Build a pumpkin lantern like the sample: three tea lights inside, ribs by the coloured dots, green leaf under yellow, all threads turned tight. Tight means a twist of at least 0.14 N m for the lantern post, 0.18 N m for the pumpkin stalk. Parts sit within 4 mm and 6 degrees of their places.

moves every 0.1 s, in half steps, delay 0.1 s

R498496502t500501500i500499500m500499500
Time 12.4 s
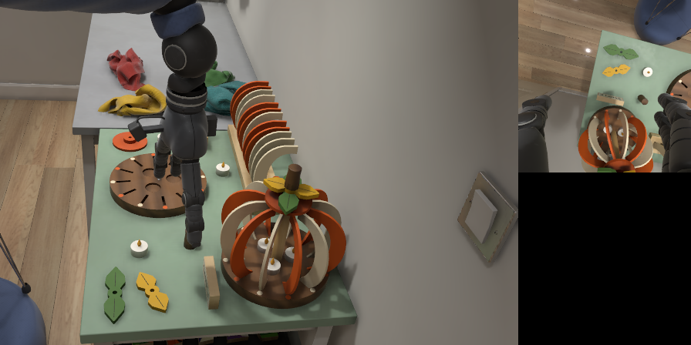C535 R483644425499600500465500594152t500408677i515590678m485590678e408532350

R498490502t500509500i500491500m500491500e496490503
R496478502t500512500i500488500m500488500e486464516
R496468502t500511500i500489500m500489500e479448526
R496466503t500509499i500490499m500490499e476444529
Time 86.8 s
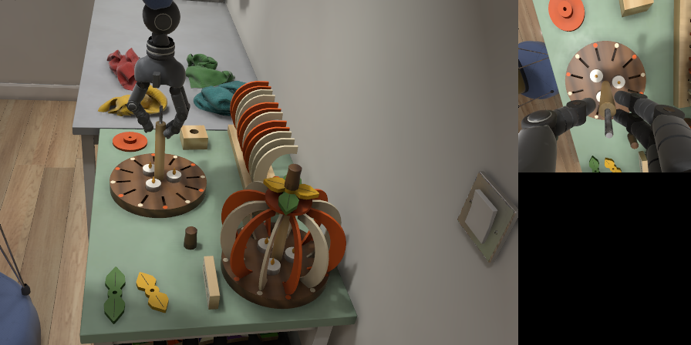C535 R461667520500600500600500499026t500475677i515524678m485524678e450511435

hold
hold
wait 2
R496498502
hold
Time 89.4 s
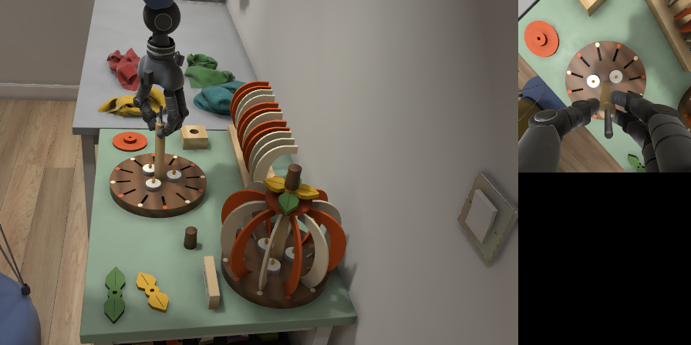C535 R461667520500600500582500443013t500482677i515517679m485517678e453518431

R500496504500600500500
R502496504500602500500
R502496502500602500500e508526487
R502496502500602500500
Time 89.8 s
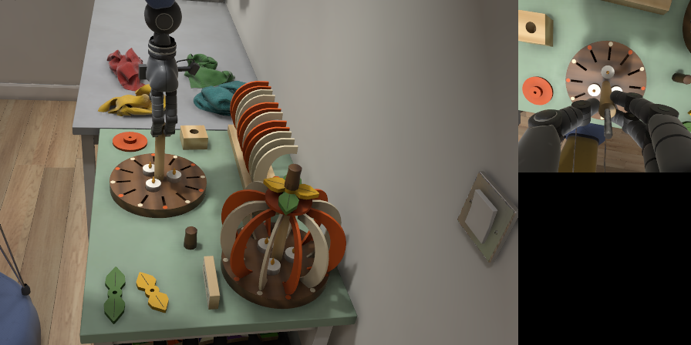C535 R461667521500600500531500405013t500482677i515517679m485517678e456524428

R502496502500600498500
R502496500500602500500e506522485
R500496500500602500500
R500496498500600500500
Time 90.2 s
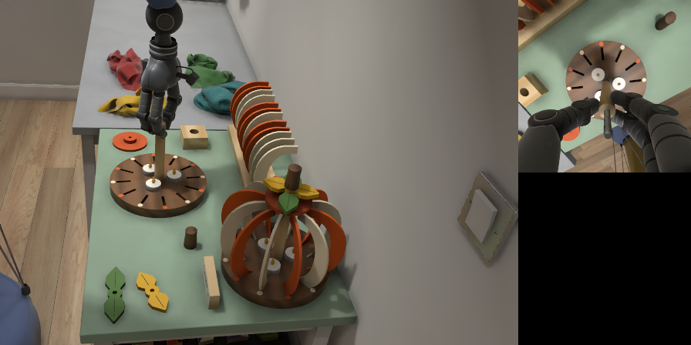C535 R462667521500600500458500409013t500482677i515517679m485517678e457529425

R500496498500602500500e506526487
R500496498500600500500
R500496498500598500500e503520488
R498496498500596500500
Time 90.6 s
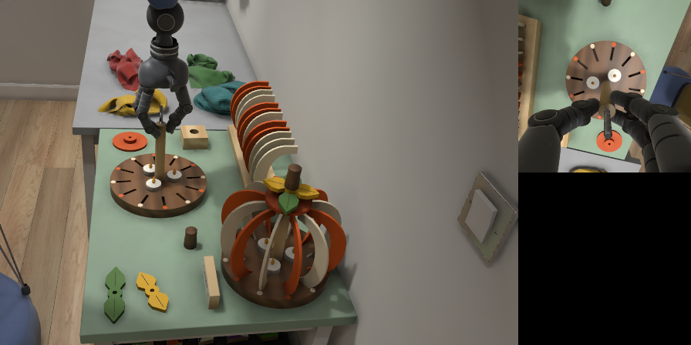C535 R463668520500600500404500470013t500482677i515517679m485517678e458534423

R496496498500596500500e501512490
R496496498500596500500e499502494
R496496498500594500500
R496496500500594500500e503514490
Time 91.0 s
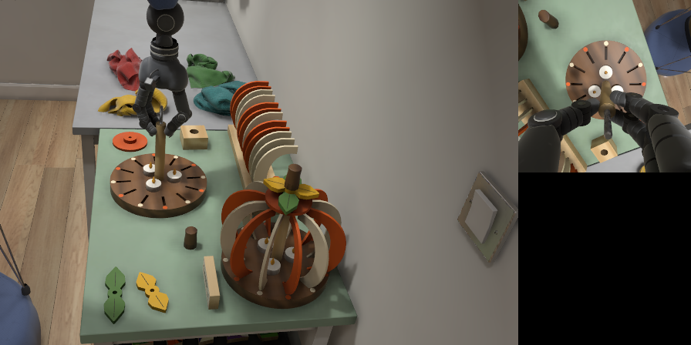C535 R463668519500600500408500539013t500482677i515517679m485517678e458536421

R494496499500596500500
R494496499500596500500e503520488
R494496499500598500500
R494496499500596500500e503522488
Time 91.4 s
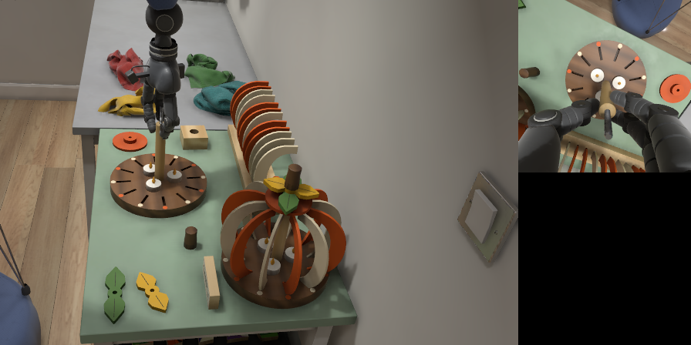C535 R462668519500600500456500590013t500482676i515517679m485518678e459539420

R494496499500596500500e503520490
R494496501500596500500
R494496503502596500500e501518492
R494496503502598500500
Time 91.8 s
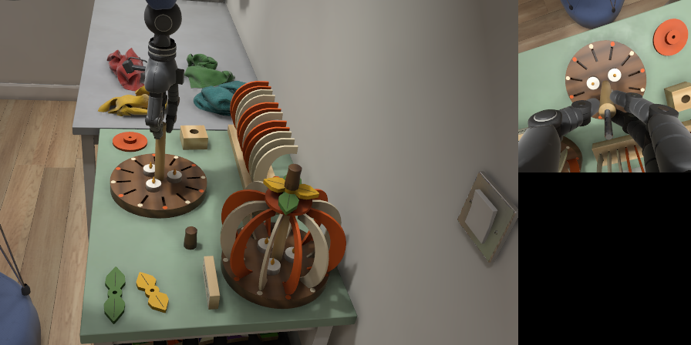C535 R462668519500600500525500597013t500482676i515517679m485518678e460543418

R494496503500596500500
R496496503500594500500e502514496
R496496503500580500500e500496504
R496496503500562500500e498490498
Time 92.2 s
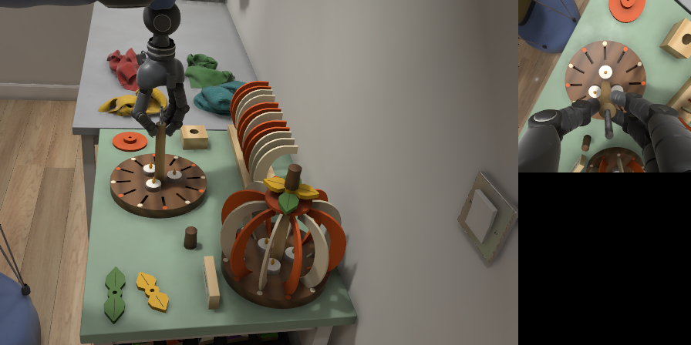C535 R461668519500600500577500564013t500482676i515517679m485518678e460546418

R496496503500536500500
R496496502500514500500
R498496502
hold
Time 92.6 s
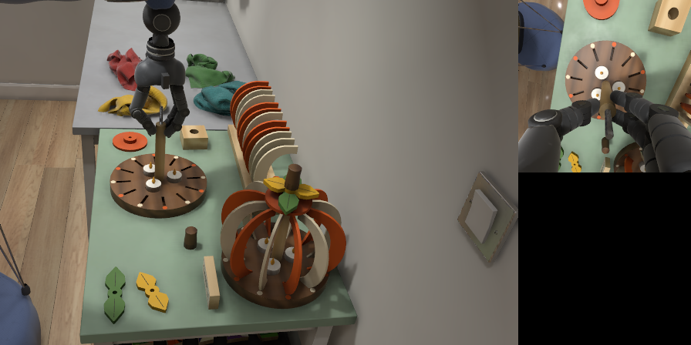C535 R461668519500600500592500538013t500483676i515517679m485518678e460545418

Rt500506498i500495498m500495498
Rt500502499i500498499m500498499
R498496502500494500500t500499500i500501500m500501500
R498496502500468500500t500498500i500502500m500502500
R498496500500440500500t500497500i500503500m500503500
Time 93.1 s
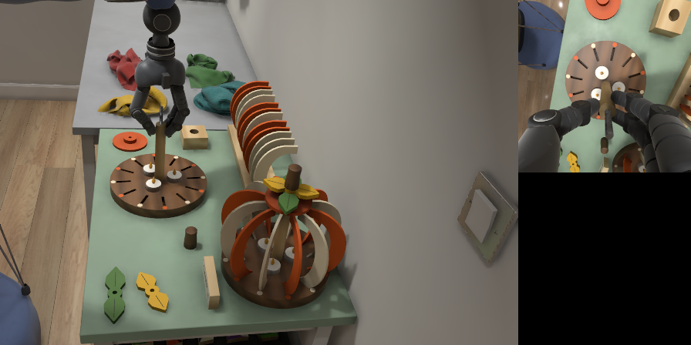C535 R461668519500600500591500542015t500481677i515518679m485519678e460545418

R498498500500420500500t500496500i500504500m500504500e496488498
R498498500500408498500t500495500i500505500m500505500
R500496500498404498500e496482500
R500498500498404500500i500502499m500501500
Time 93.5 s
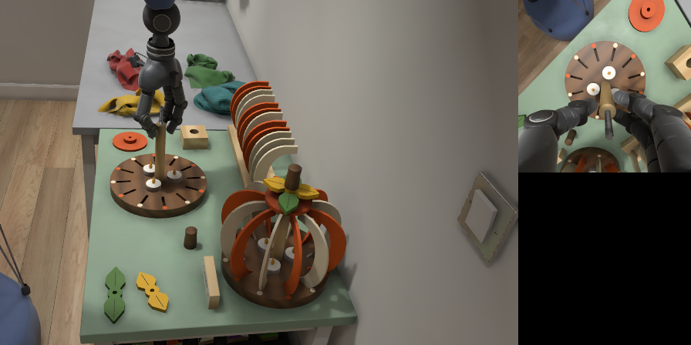C535 R461668519500600500550500587024t500477677i515523679m485523678e459542418

R500498500498404500500i500500499e497486506
R500498500500402500500
R502496502500402500500e496482503
R500498502498402500500
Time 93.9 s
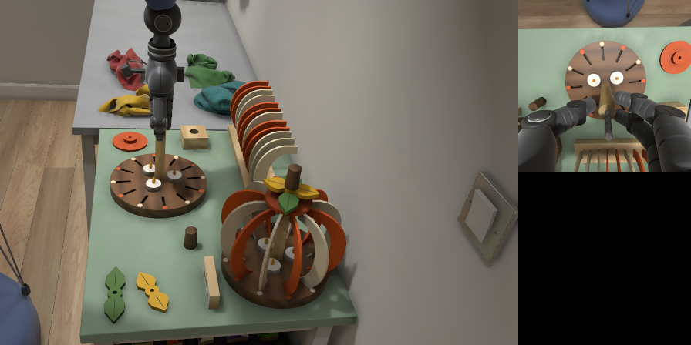C535 R462668519500600500490500599026t500475677i515524678m485524678e459539419

R500498502498402498500e497482508
R500498504500402500500
R500496504500402500500e495484505
R500498504500402500500
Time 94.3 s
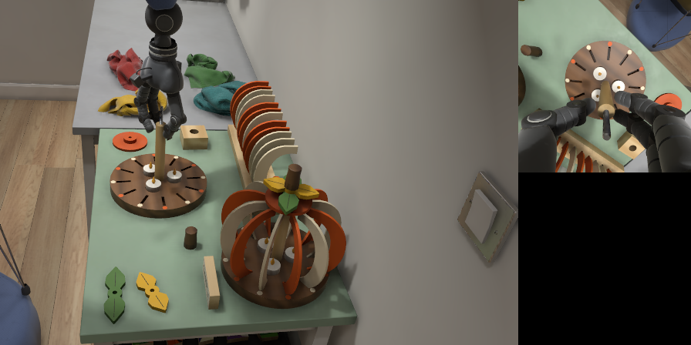C535 R462668519500600500427500568026t500475677i515524678m485524678e458535421

R500496504500402498500e495482509
R500496504498402498500
R498496504498402500500e497482512
R495498505500402500500
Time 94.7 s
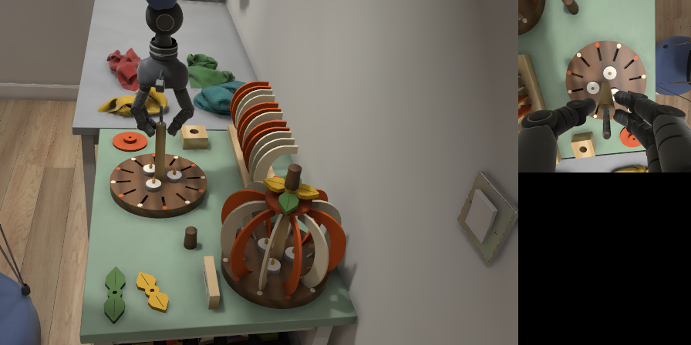C535 R463667520501600500400500492026t500475677i515524678m485524678e457530424

R496498503500404500500e495482507
R496498503500404500500
R496498503500402500500e495480511
R496498503500400498500
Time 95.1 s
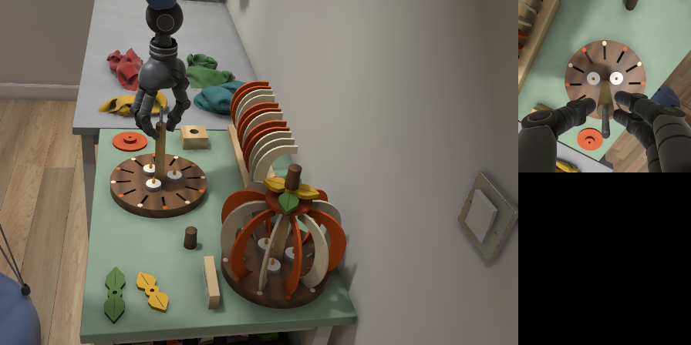C535 R462668520500600500430500428026t500475677i515524678m485524678e456526427

R496496502500404498500
R496498502498404500500e495482511
R496498502498404500500
R496496502500402500500e492480513
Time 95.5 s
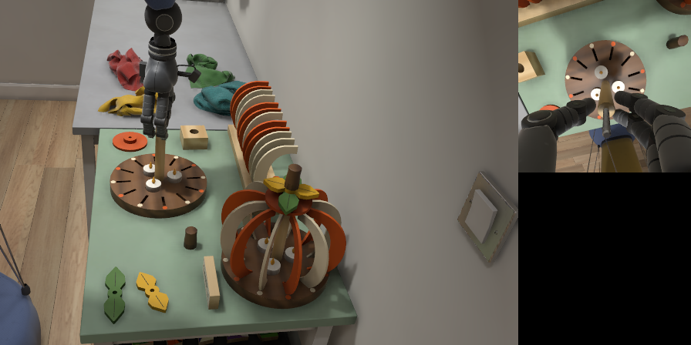C535 R462668520500600500495500400026t500475677i515524678m485524678e455521430

R494496501500402500500
R494498499500402500500e493480511
R496498502500402500500
R496496500500404500500
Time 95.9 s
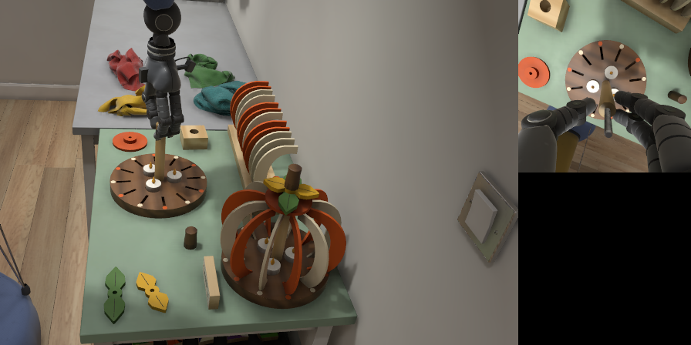C535 R461668520500600500562500422026t500475677i515524678m485524678e453516433

R496498500500404500500e490478513
R498498500500406498500
R498496502500420498500e503510490
R498498500498440500500e513528479
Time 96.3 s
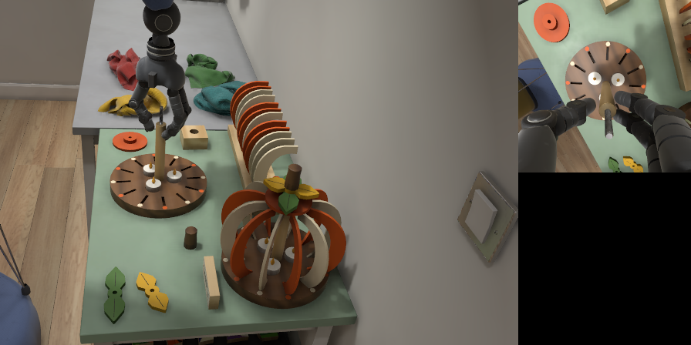C535 R461668520501600500598500480026t500475677i515524678m485524678e450511436

R498500498498468500500
hold
R496496503500498500500
hold
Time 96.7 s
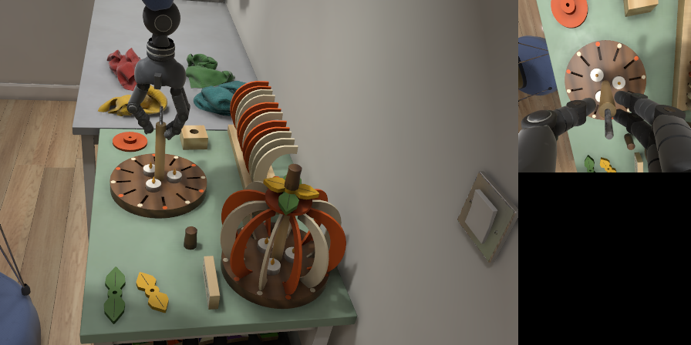C535 R461668519500600500600500501026t500475677i515524678m485524678e452514434

hold
R500498500t500504500i500496500m500495500
Rt500505500i500495500
Rt500505500m500494500
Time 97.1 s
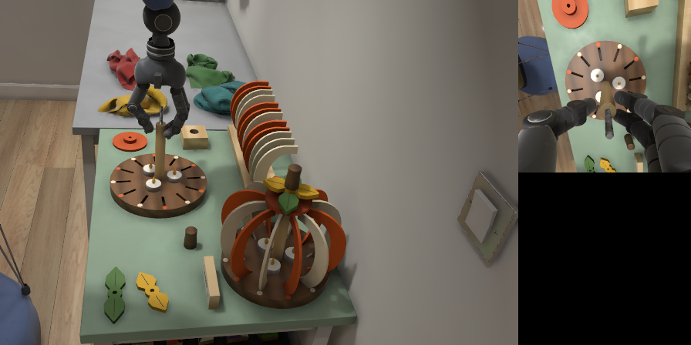C535 R461668520500600500600500501025t500476677i515523678m485523678e452514434

Rt500505500i500495500m500494500
Rt500505500i500495500m500494500
Rt500501500i500499500m500498500
Rt500503498i500498498m500497498
Rt500506497i500496498m500495497
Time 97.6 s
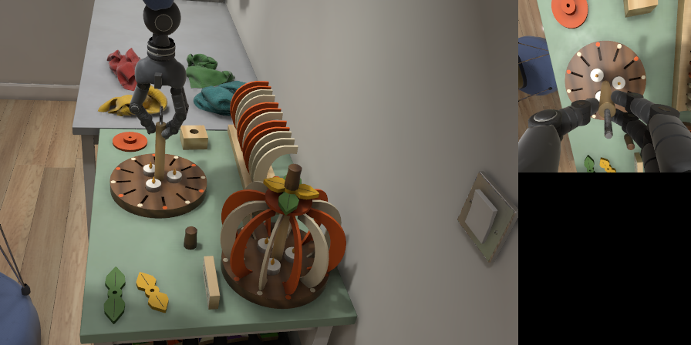C535 R461668519500600500600500501015t500481677i515519679m485518679e452514434

Rt500508497i500494498m500494497
hold
Rm500494498
R498496502500504500500i500494498
R498496502500514500500
R498496504500542500500
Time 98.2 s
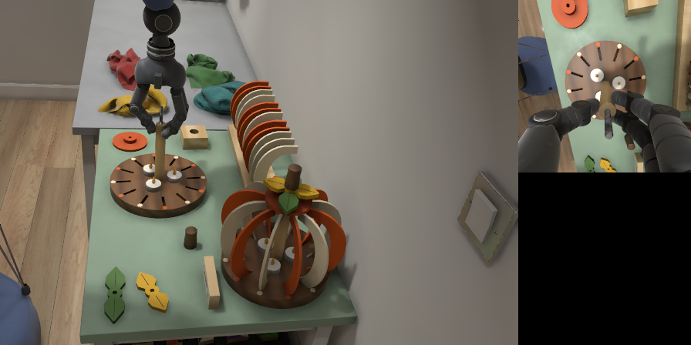C535 R461668519500600500600500500013t500482676i515518678m485517678e452514434

R498496504500572500500
R499496506500590500500e510524487
R500496504500596500500
R502496504500602500500e510526487
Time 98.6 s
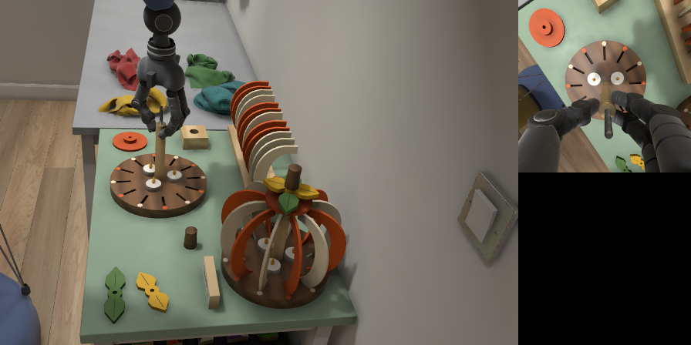C535 R461668520500600500593500464013t500482676i515518678m485517678e453517432

R502496504500604500500
R502496504500600500500e510528487
R502496502500600498500
R502496502500600498500e508526485
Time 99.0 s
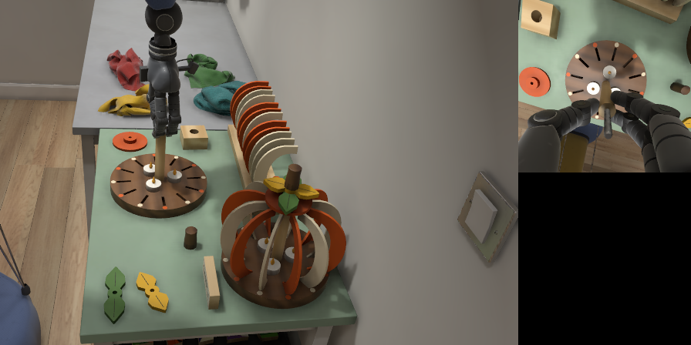C535 R462668520500600500535500406013t500482677i515518678m485516678e455523429

R502496500500602500500e506524485
R504496498500602500500
R502496498500602500500e506524483
R500498498500600500500
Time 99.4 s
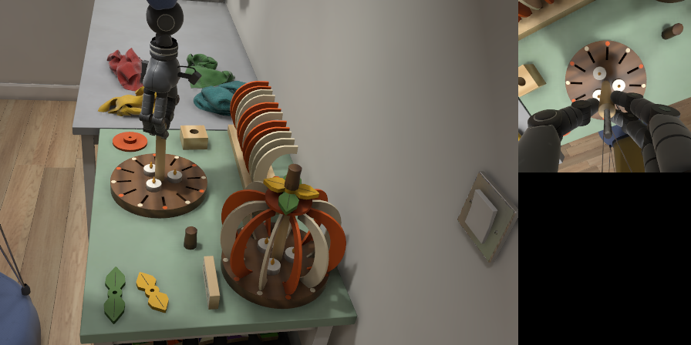C535 R463668520500600500462500407013t500482677i515518678m485516678e456528426

R498496498500600500500e506524487
R498496498500598500500
R498496498500596500500e504522484
R496496498500596500500
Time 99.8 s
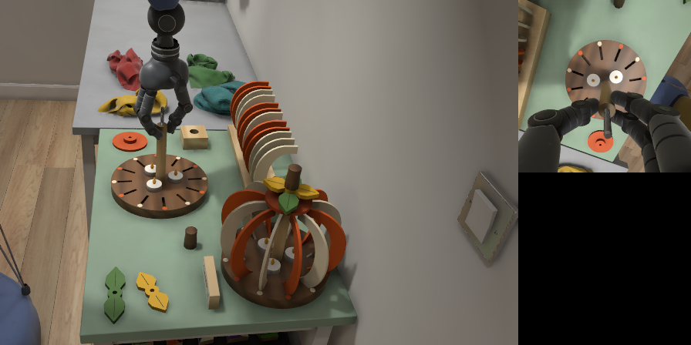C535 R463668520500600500414500449013t500482677i515518678m485516678e458532423

R496496498500598500500e504522486
R494496497500598500500
R494496497500596500500e503520488
R494496499500596500500
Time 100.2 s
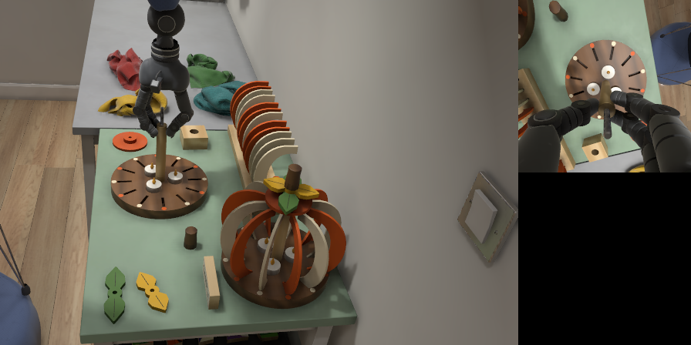C535 R463668519500600500404500527013t500482677i515517678m485516678e458537421

R494496501500596500500e503522488
R494496501502596500500t500508497m500496499
R492496501502598500500e501518488
R492496501500596500500e503516492
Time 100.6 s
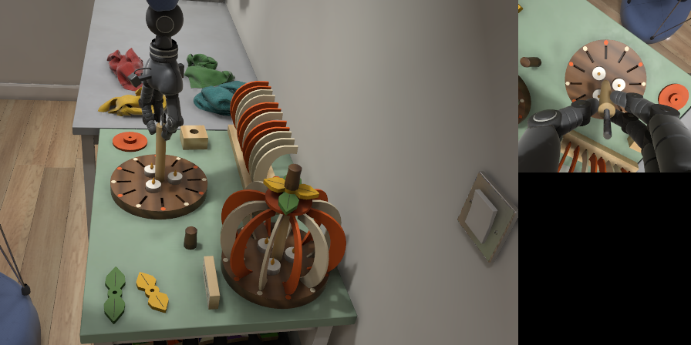C535 R463668518500600500437500578013t500481677i515517678m485516678e459541418

R494496503500596502500e504522497
R493496505502596502500
R493498505502596500500e503520492
R496496503500596500500
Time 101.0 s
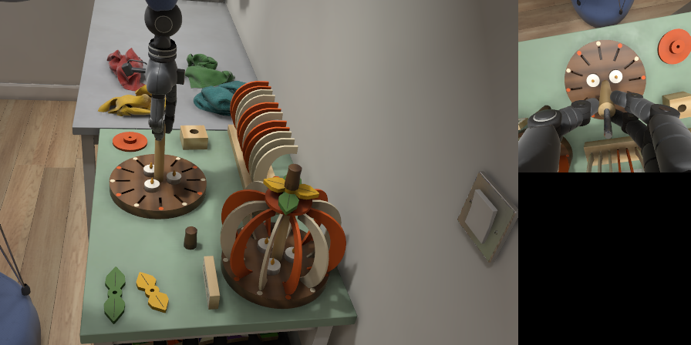C535 R462668518500600500504500600013t500482677i515517678m485516678e460545417

R495496505500598500500
R495498505500596500500e503518494
R497496506500586500500e500494502
R497496506500568500500e495470505
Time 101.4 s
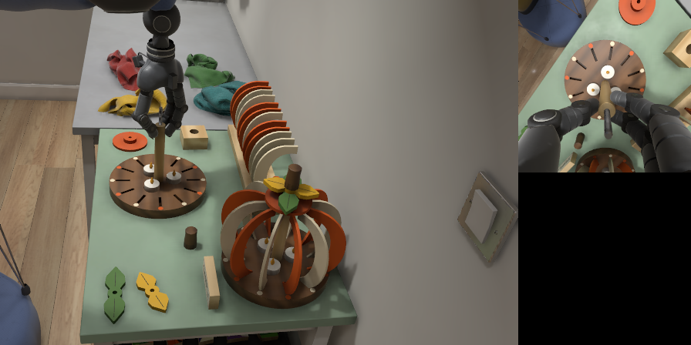C535 R461668518500600500569500573013t500482677i515517678m485516678e460548417

R497496506500544500500
R498496504500520500500
hold
hold
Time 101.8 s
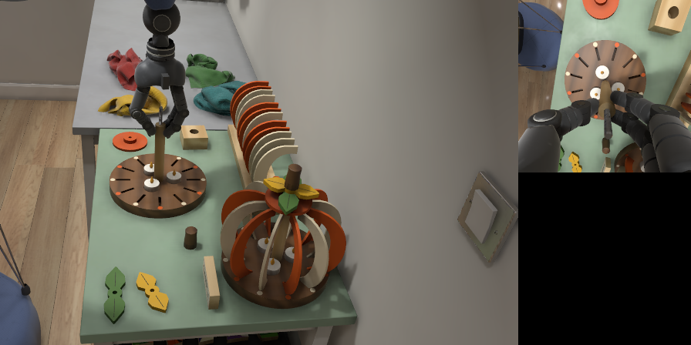C535 R461668519500600499593500538013t500482677i515517678m485516678e460544419

R498496502500498500500t500506498i500497499m500497499
R498496502500492500500t500502500i500499500m500499500
R500496500500466500500t500499500i500501500m500501500e498496498
R500498500500438498500t500498500i500502500m500503500
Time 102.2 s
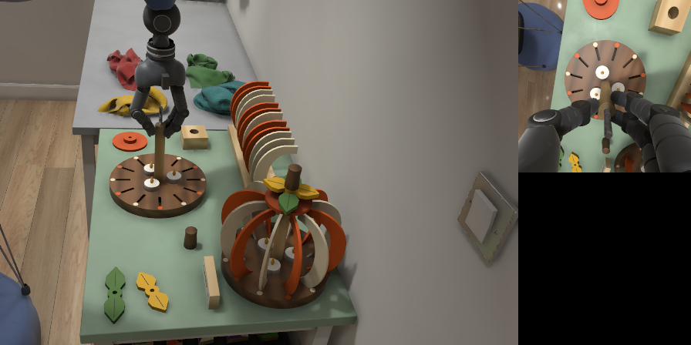C535 R461668519500600500592500539013t500481677i515518678m485516678e460544419

R498498500500416498500t500497500i500503500m500504500e496486500
R498498500500406500500t500496500i500505500m500506500
R500496502498402500500t500496500m500505500e496482502
R500498500498402500500i500502500
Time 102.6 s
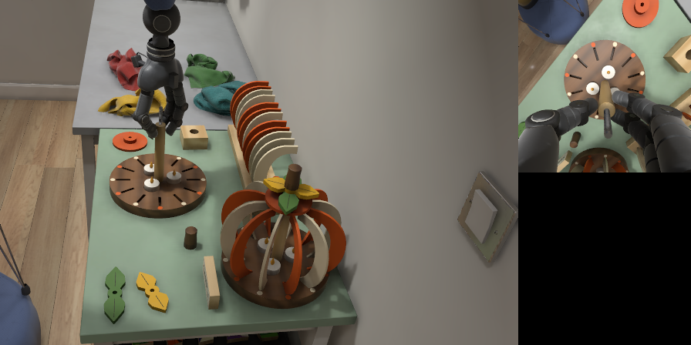C535 R461668519500600500557500582020t500478677i515521678m485520678e459541419

R500496502498402500500i500501500e498486504
R498498502500404500500e496484503
R498498502500402500500
R500498502500402500500e495484505
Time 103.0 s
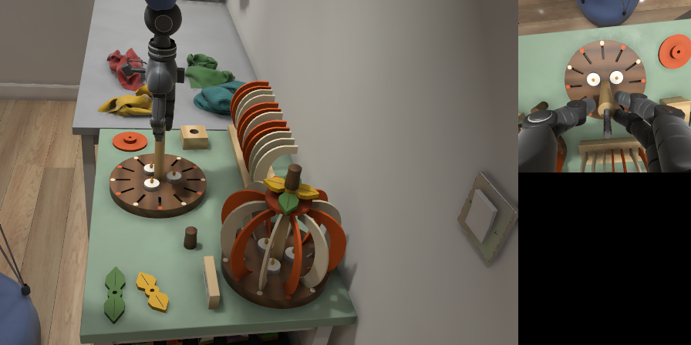C535 R462668519500600500497500600026t500475677i515523678m485523678e458537421

R502496502498402498500
R500498502498402498500
R498498504500402500500e497486510
R498498504500402500500
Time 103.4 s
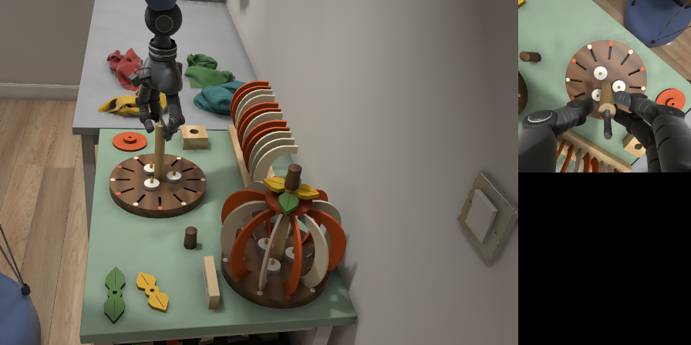C535 R462668519500600500432500573026t500475677i515523678m485523678e458533422

R500496504500402500500e495480509
R498498504498402500500
R498496504498404498500
R498496504500402498500e495482509
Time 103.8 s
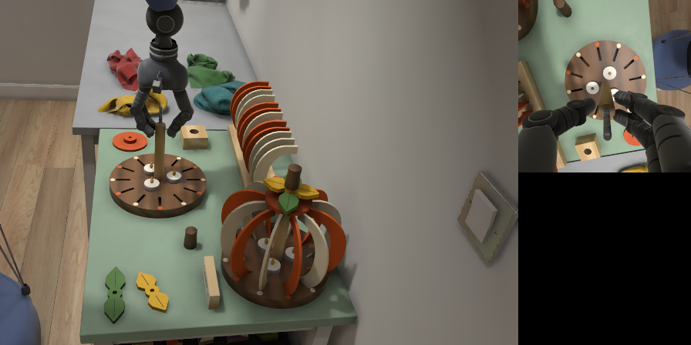C535 R462668519500600500400500509026t500475677i515523678m485523678e456528425

R496498503500402500500
R496498503500402500500e495480511
R496498503500402500500
R498496502500402500500
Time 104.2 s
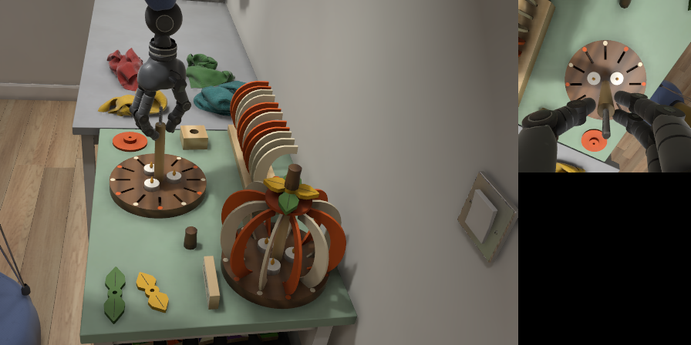C535 R462668520500600500425500434026t500475677i515523678m485523678e455524428

R496498502498402500500e494482513
R496498502498402498500
R494496503500402500500e492478513
R494498501500402500500
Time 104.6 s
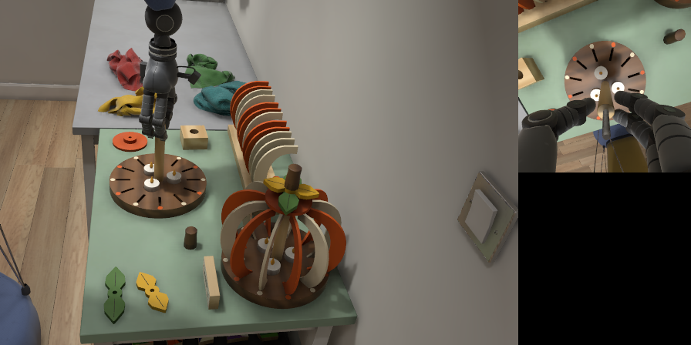C535 R462668520501600500488500401026t500475677i515523678m485523678e454519431

R496496502500404500500e493480511
R496498500500404500500
R496498502500402500500e492482513
R496498500500402500500
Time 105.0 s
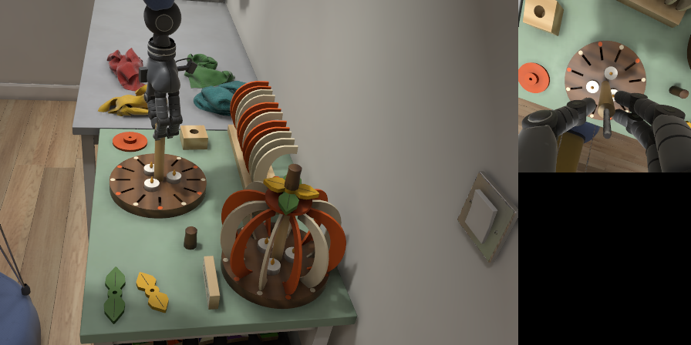C535 R461668520500600500556500417026t500475677i515524678m485523678e452514434

R496496500500402500500e490478515
R496498500498408498500
R498498500500422498500e505514491
R498496500500442500500e511526477
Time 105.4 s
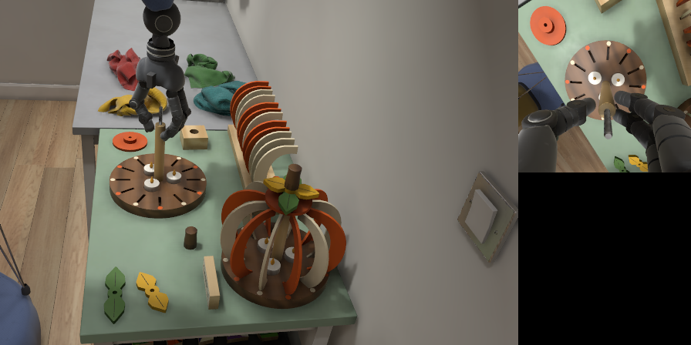C535 R461668520500600500594500466026t500475677i515524678m485523678e450509438

R500498498500468500500
R498498502
hold
hold
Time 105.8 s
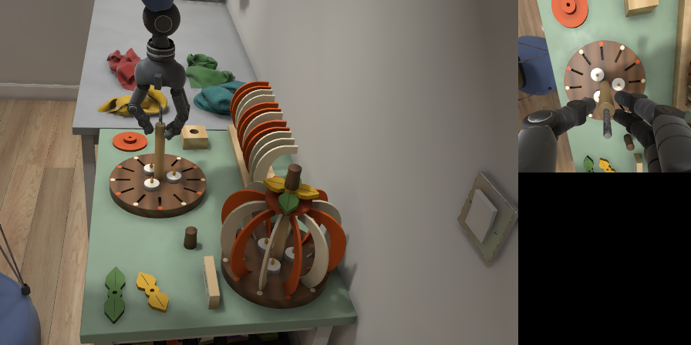C535 R461668519500600500600500501026t500475677i515524678m485523678e451511436

Rt500506500i500495500m500495500
hold
Rt500506500i500495500m500495500
Rt500506500i500495500m500494500
